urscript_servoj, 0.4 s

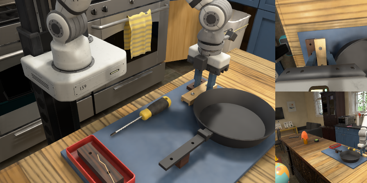R joints -14 27 104 0 49 -70, 562 128 38, 0 0 -100, 100 -9 0, 34. Torso joints 487. Camera 896 -503 508, -57 59 -58, 72 70 0
servoj([-0.2516, 0.4688, 1.8218, -0.0070, 0.8481, -1.2284])
rq_move(177)
set_torso([0.487])

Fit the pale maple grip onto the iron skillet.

servoj([-0.2518, 0.4498, 1.8114, -0.0070, 0.8775, -1.2283])
rq_move(255)
